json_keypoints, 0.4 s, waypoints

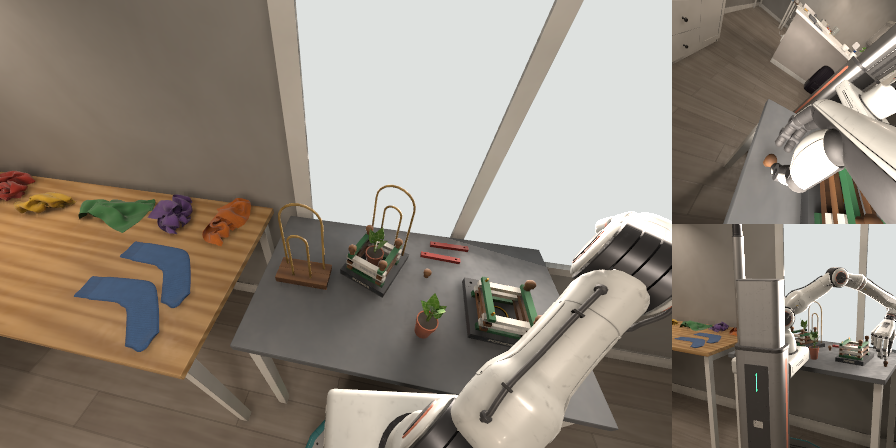R 366 -493 65, 0 1 -100, -94 34 1, 32, tips 21 40 176, 34 94 178, 9 93 177, -14 57 94, -30 56 84. Base. Camera 23 158 792, 71 3 -70, 4 -100 0
{"arm": {"points": [366.7, -493.7, 185.1, 390.5, -501.9, 65.0, 341.7, -484.0, 65.3], "thumb": [21.1, 40.2, 176.1], "index": [33.7, 93.6, 178.0], "middle": [9.4, 93.3, 177.4], "ring": [-13.8, 57.1, 93.7], "little": [-30.5, 55.5, 84.2]}, "base": [0.0, 0.0, 0.000]}

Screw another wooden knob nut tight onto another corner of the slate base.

{"arm": {"points": [369.6, -500.7, 151.8, 393.5, -509.0, 31.7, 344.6, -491.1, 32.0], "thumb": [21.3, 40.1, 176.1], "middle": [9.3, 92.6, 177.4], "ring": [-13.8, 57.1, 93.9], "little": [-30.3, 55.5, 84.2]}, "base": [0.1, 0.0, 0.000]}
